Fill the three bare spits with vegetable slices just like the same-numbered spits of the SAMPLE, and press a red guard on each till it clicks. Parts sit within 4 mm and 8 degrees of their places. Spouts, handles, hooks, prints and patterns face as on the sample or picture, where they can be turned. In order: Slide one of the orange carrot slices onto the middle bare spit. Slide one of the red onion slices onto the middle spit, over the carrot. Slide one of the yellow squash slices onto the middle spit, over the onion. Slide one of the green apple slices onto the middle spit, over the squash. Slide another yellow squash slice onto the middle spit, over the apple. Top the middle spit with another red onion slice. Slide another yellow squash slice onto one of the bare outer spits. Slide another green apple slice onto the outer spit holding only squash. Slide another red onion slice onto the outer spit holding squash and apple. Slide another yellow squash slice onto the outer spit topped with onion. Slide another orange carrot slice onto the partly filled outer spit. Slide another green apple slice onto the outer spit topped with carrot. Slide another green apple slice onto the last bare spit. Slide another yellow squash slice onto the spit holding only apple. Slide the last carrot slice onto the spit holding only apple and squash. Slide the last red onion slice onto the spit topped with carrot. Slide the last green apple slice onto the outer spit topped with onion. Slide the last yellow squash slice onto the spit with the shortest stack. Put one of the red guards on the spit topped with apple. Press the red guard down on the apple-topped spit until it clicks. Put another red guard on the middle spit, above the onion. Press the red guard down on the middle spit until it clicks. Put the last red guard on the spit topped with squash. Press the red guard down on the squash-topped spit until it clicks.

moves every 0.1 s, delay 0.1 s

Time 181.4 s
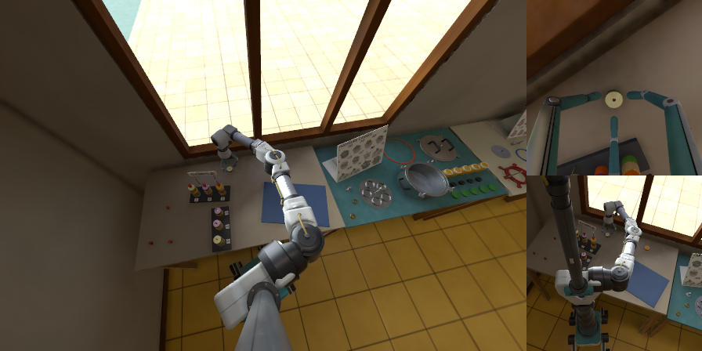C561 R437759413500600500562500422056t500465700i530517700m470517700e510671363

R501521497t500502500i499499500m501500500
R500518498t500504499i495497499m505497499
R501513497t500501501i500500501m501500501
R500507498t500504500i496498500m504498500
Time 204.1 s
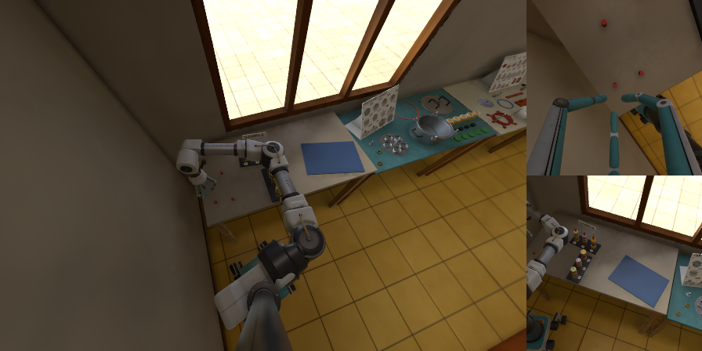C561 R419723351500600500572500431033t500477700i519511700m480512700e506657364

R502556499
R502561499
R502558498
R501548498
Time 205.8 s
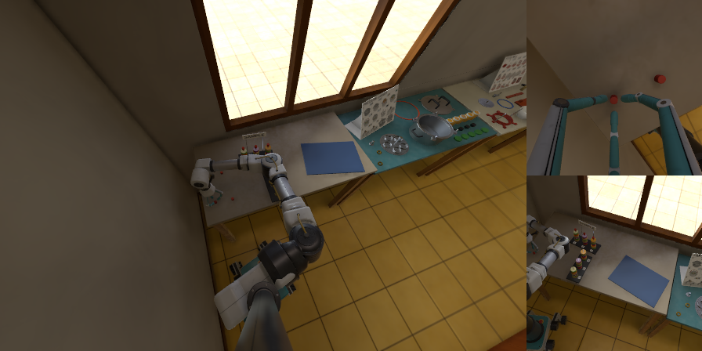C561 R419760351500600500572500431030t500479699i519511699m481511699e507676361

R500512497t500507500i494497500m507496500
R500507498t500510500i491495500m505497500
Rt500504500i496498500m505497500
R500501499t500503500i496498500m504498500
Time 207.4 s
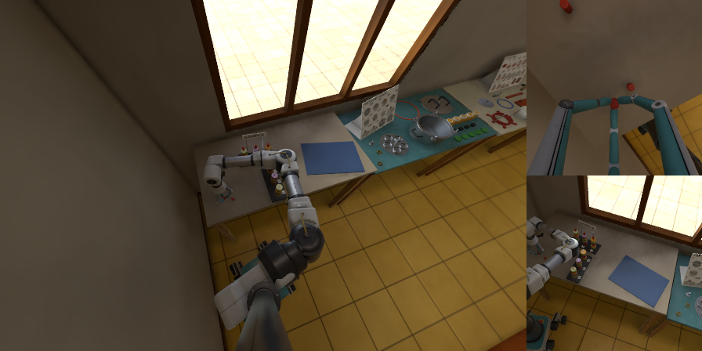C561 R438753353499600500572501431013t500488698i511506699m488506699e526672365

R560477507
R559476507i492495497
R559476507
R559476507
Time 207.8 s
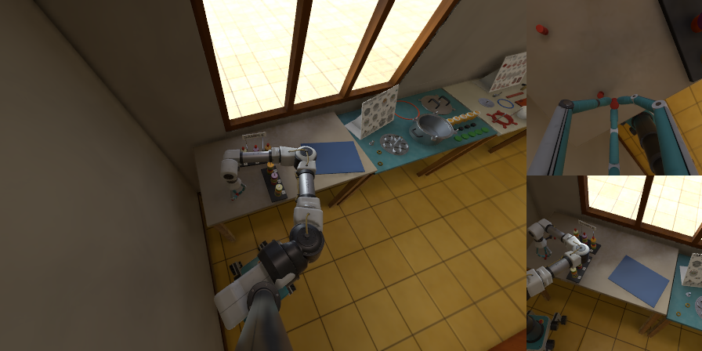C561 R459745356499600500572501431013t500488698i511506699m488506699e547667365

R560477507e561480483
R560476507e563481478
R560476507
R560476507
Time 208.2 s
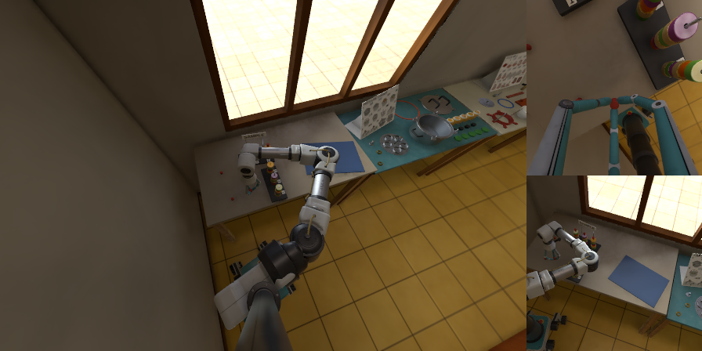C561 R480737359499600500572501431013t500488698i512506699m488507699e569661359

R559477507
R558477507
R557478507
R553480506
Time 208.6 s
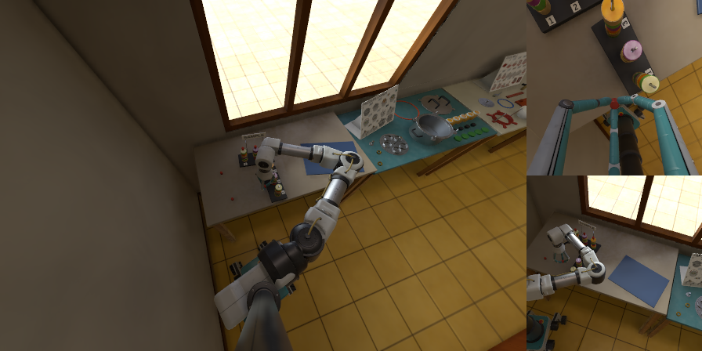C561 R500730362499600500572501431013t500488698i512506699m488507699e588656348

R544485505
R533491503
R519500501
R508505500
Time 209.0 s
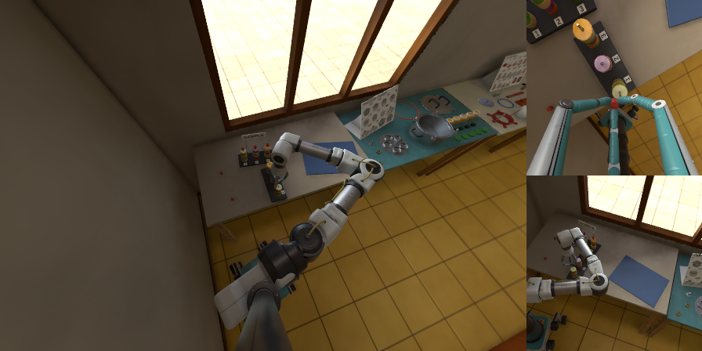C561 R517725365500600500572500431013t500488698i512506699m488507699e601653337

R501507499
R499506499
R499504498
R500503498
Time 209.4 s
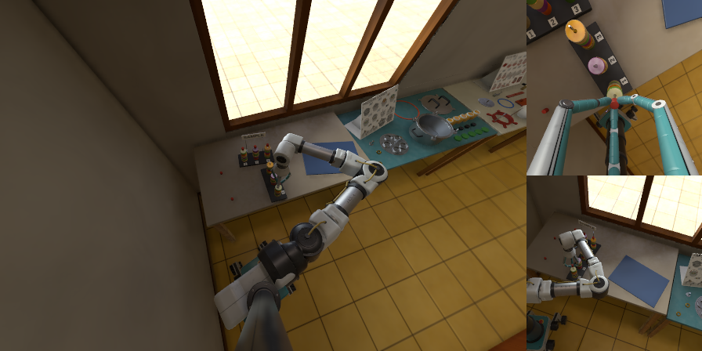C561 R519727365500600500572500431013t500488698i512506699m488507699e602653335

hold
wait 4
R499498498
R498498498
hold
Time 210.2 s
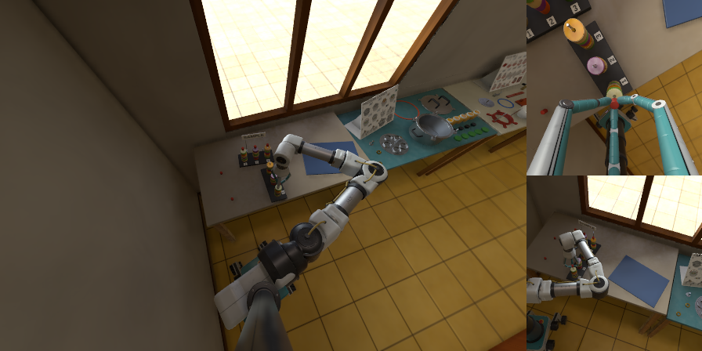C561 R519728365500600500572500431013t500488698i512506699m488507699e602653335

hold
hold
R500502499
R500505499
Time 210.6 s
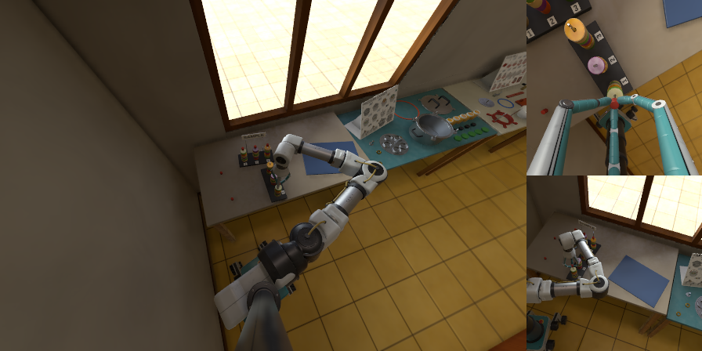C561 R519728365500600500572500431013t500488698i512506699m488507699e602653335

R500507498
R499506498
R499506498
R500506498
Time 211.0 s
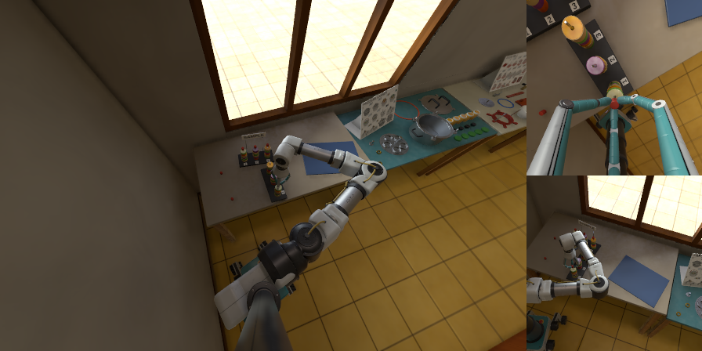C561 R519730365500600500572500431013t500488698i512506699m488507699e602653335

R500505499m508494497
Rt501507498i490495497m509494497
Rt501509497i490495497m511494496
Rt501510497i488494497m513493496
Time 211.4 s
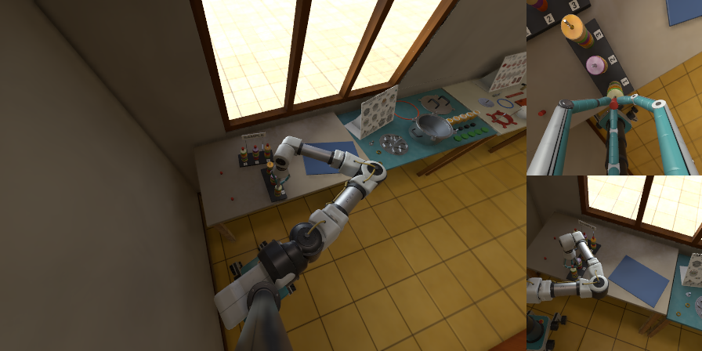C561 R519732365500600500572500431013t500488699i511506698m488506699e602653336

Rt501508498i490494497m510493497
R499498498t500504499i494496498m506496498
Rt500501500i498499499m502498499
Rt500499500i500500499m500500499
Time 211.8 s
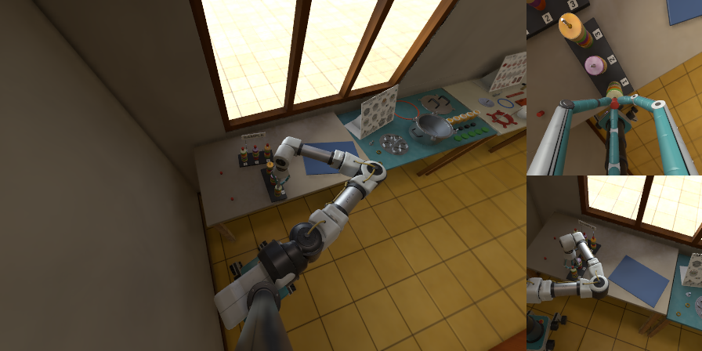C561 R519732365500600500572500431013t500488699i512507699m488507699e602653335

Ri501500499m499500499
Rt500498500i501501500m499501500
Ri501501500m499501500
hold
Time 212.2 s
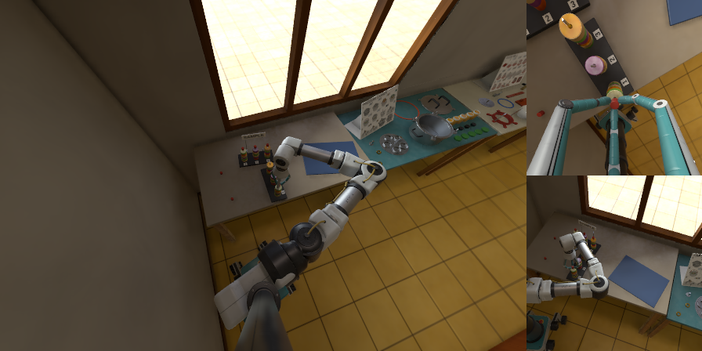C561 R519732365500600500572500431017t500486699i513508699m487508699e602653335

Rt500499500i501500500m499501500
Rt500498500i501501500m499501500
Rt500497500i502501500m499501500
R499498498m499500500
R500495498i501500501
R500493498t500502501i499499501m501499501
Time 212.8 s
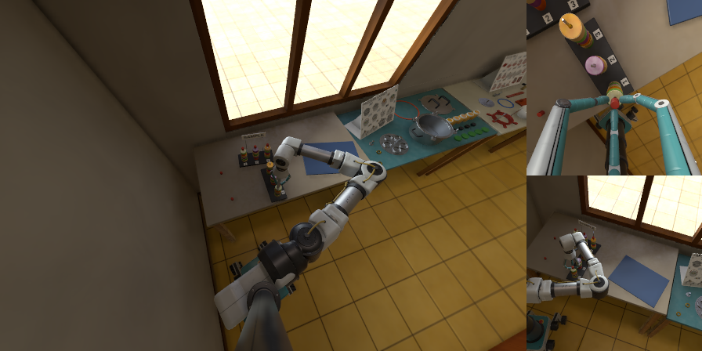C561 R519732365500600500572500431023t500482699i515509699m485509699e602653335

R500491498t500504500i497498500m503498500
R500492498t500504500i496498500m504498500
R500494499t500505500i496498500m505497500
R500496499t500504500i496498500
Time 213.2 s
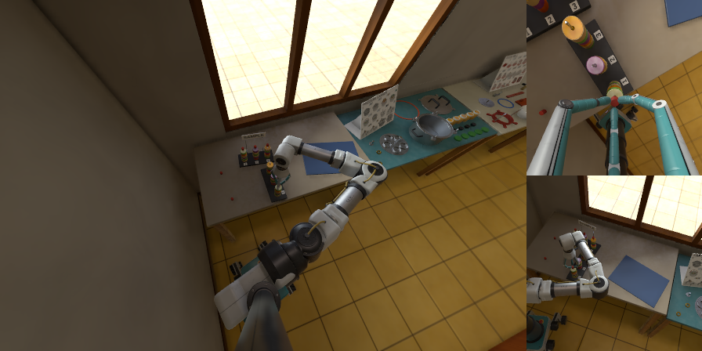C561 R519730365500600500572500431015t500486699i512507699m488507699e602653335

Rt500505500i496498500m504498500
Rt500505500i496498500m505497500
R499500498t500505500i496498500
Rt500505500i496497500m504497500
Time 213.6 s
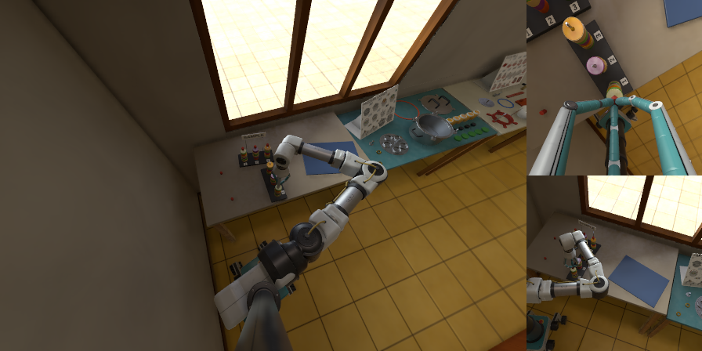C561 R519729365500600500572500431003t500493699i508505699m494504700e602653335

R499502498t500504500i496497500m504498500
R500504498t500502499i497498499m503498499
R500507499t500506498i493496497m507496497
R500510499t500509497i490495496m510494496
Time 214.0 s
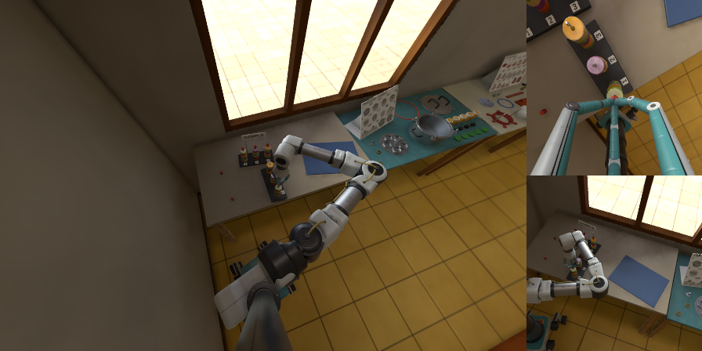C561 R519729365500600500572500431000t500494700i506503699m495503700e602653335

R500512499t500509497i490495496
R501515499
R501516499i491494497
R501517499
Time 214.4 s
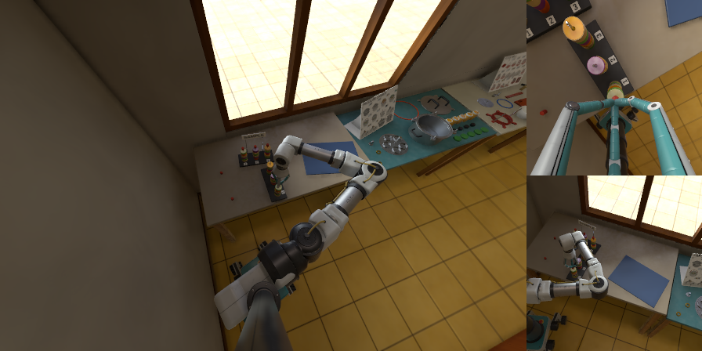C561 R519730366500600501572501431000t500495699i505504698m496504699e603653336

hold
R501517499
hold
hold
R501514499
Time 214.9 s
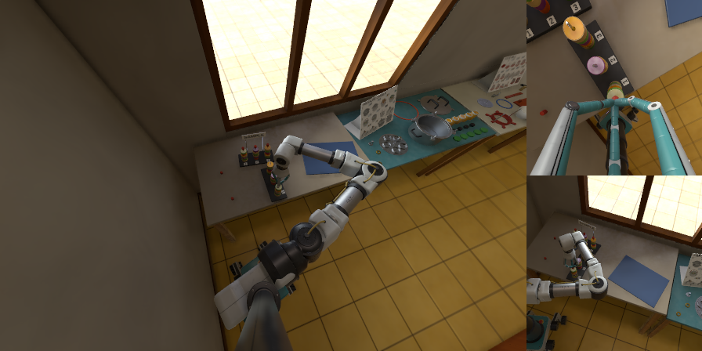C561 R519730367499600501572501431000t500495699i505503698m496504698e603653337

R501510499
R501506499t500503499i496497499m504496499
R501503499t500493500i505502500m495502500
R501501499t500487500i511506501m489506501
R500499499i512507502m487507502
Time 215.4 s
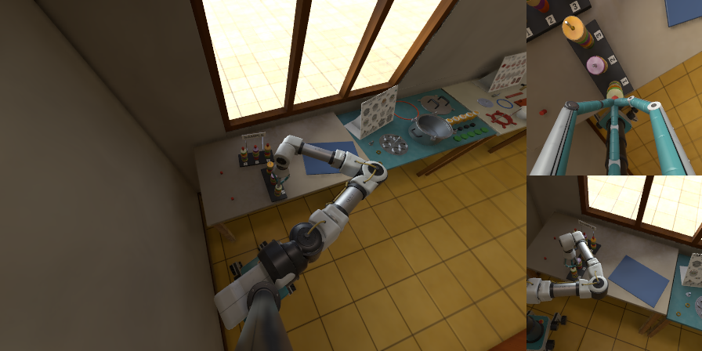C561 R519730366500600500572501431000t500494699i505503698m496503698e603653336

Rt500493500i512507502m487508502
R499498497t500498500i503502500m492504501
Rm499500500
R499500498m502499500
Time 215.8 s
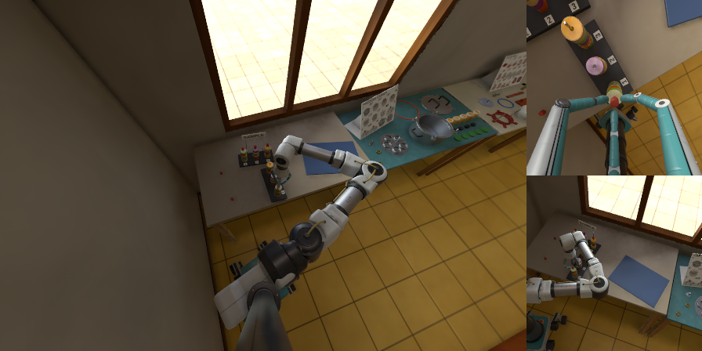C561 R519730365500600500572500431028t500481699i518510699m481511699e602653335

R499503498
R499506498t500502500i498499500m502499500
R500507498t500504500i496498500m504498500
R500506498t500504500m504498500
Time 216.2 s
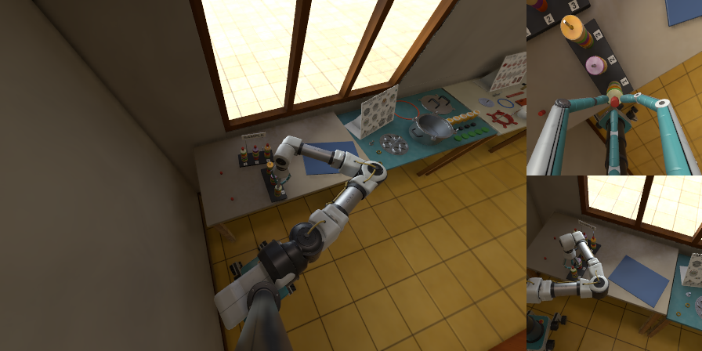C561 R519731365500600500572500431025t500482699i517510699m483510699e602653335

Rt500501500i499500500m501499500
Rt500504499i494497498m506496498
Rt500501500i499499500m501499500
Rt500503501i501500501m499500501
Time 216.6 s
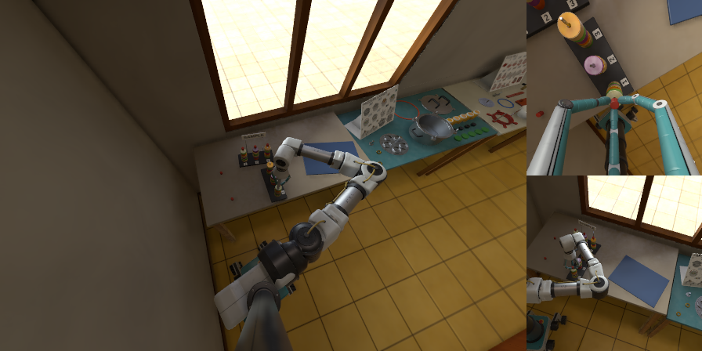C561 R519733365500600500572500431015t500486699i512507699m488507699e602654335

R499499499t500502499i496498499m504498499
Rt500506497i490495496m510495496
Rt500509496i487492495m514492494
hold
R499496498
Rm512493496
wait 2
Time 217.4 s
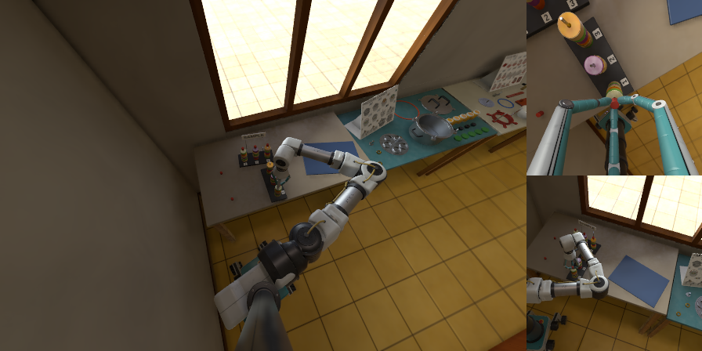C561 R519733364500600500572500431013t500488698i512507699m489506699e602654335

Rt500504499i494497498m506497498
R499499499t500501500i499500500m500500499
Rt500499500i501500500m499500500
Rt500498500i501500500m499501500
Rt500497500i502501500m499501500
Rm498501500
R500499498
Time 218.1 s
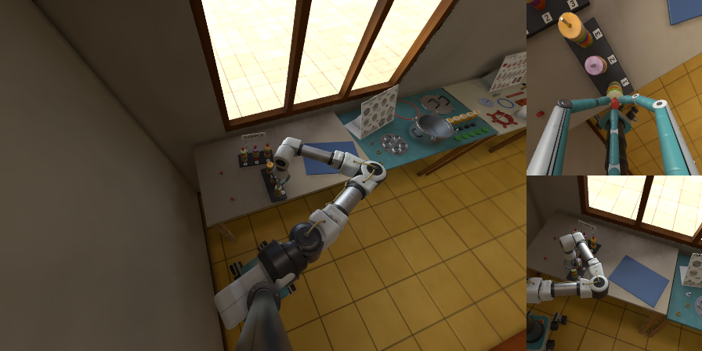C561 R519733365500600500572500431019t500485699i514508699m487508699e602654335

R500497498t500498500i502501500m497501500
R499486498t500494501i505503500m495503500
R495474498t500494501
R478472496t500495501m497502500
R459479494t500498500
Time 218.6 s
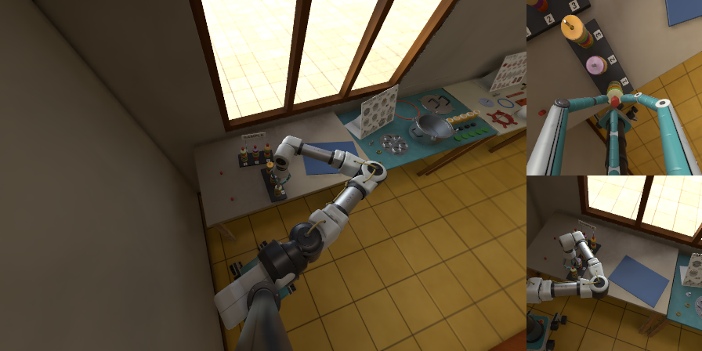C561 R519729365500600500572500431030t500479699i519511699m481511699e602653335

R444493493e458506539
R439506493
R440517492
R441524491
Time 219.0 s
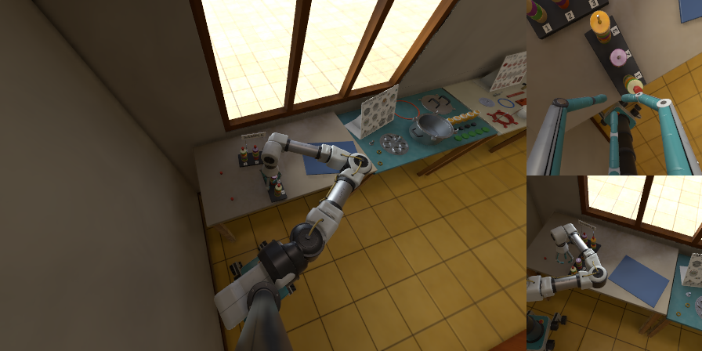C561 R502725363500600500572500431033t500477699i520511700m480511699e589654347

R442528491
R442529492
R443529492
R443528492
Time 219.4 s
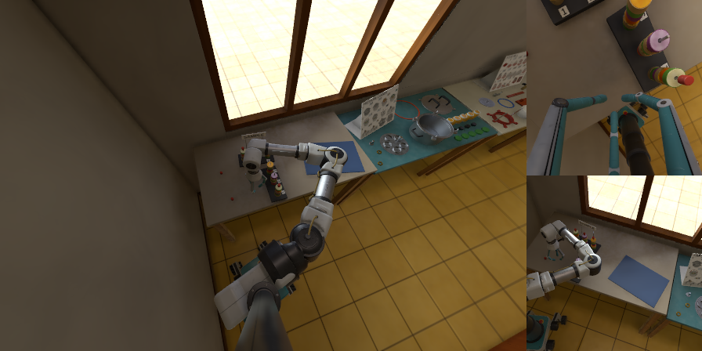C561 R482734360501600500572499431033t500477699i520511700m480511699e570660358

R443528492e447515514
R443528492
R445527492
R449526493
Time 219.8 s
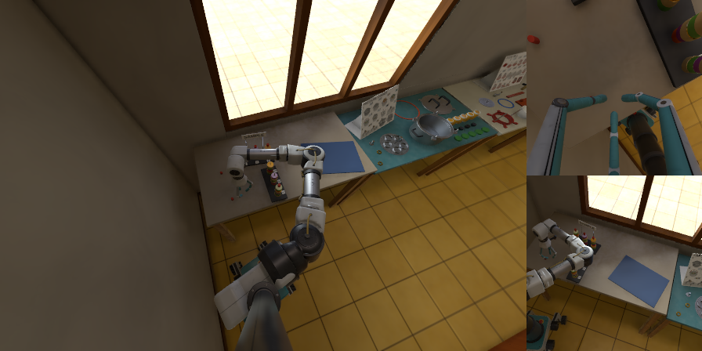C561 R462744358501600500572499431033t500477699i520511700m480511699e550666364

R460523494
R472520495
R486516497
R495513498
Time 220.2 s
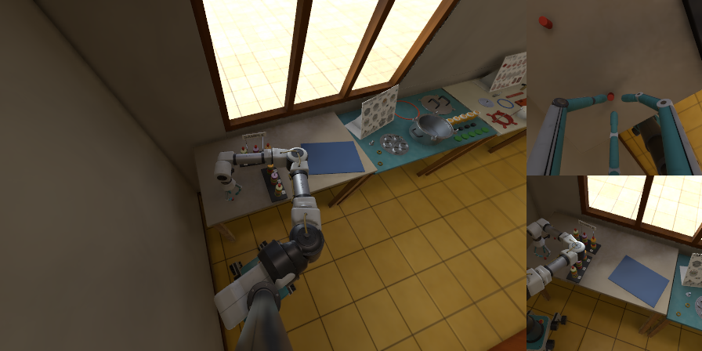C561 R448753357501600500572499431033t500477699i520511700m480511699e535671365

R499509499
R500505499
hold
hold
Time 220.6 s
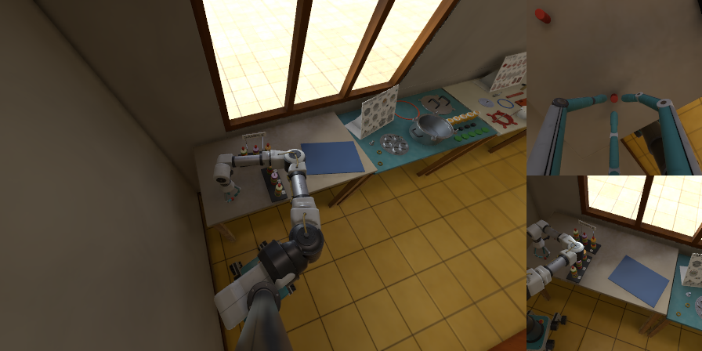C561 R446758357500600500572500431033t500477699i520511700m480511699e534673365

hold
R500509497
R500517497t500504499i494497498m506497498
R500522496t500501500i499499500m501500500
R500518498t500503499i496497499m504498499
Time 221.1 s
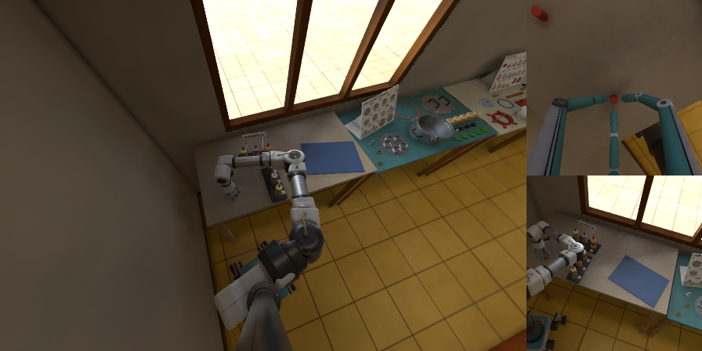C561 R446761356500600500572500431030t500478699i518511699m482510699e533675365

R500513498t500501501i500500501m500500501
R500508499t500506501i495497501m505497501
Rt500509501i497499501m502498501
Rt500505500i496498500m504498500
